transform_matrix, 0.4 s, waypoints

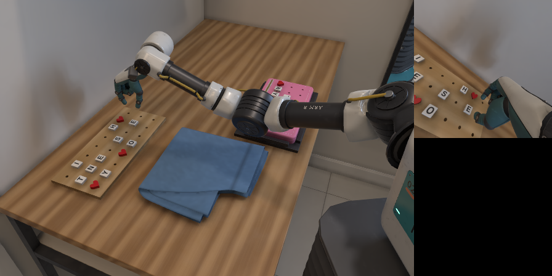R 598 -609 98, 1 0 -100, 88 -47 1, 19, tips 15 23 125, 15 70 126, 6 43 74, -10 40 66, -21 39 60. Base. Camera 454 292 710, -8 -75 -65, -99 10 0
matrix: 0.474 0.881 0.007 0.598 0.881 -0.474 -0.002 -0.609 0.002 0.007 -1.000 0.098; gripper: 0.019; thumb: 0.015 0.023 0.125; index: 0.015 0.070 0.126; middle: 0.006 0.043 0.074; ring: -0.010 0.040 0.066; little: -0.021 0.039 0.060
base: 0.000 0.000 0.000

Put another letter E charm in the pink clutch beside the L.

matrix: 0.474 0.881 0.007 0.601 0.881 -0.474 -0.002 -0.609 0.002 0.007 -1.000 0.025; middle: 0.006 0.044 0.074
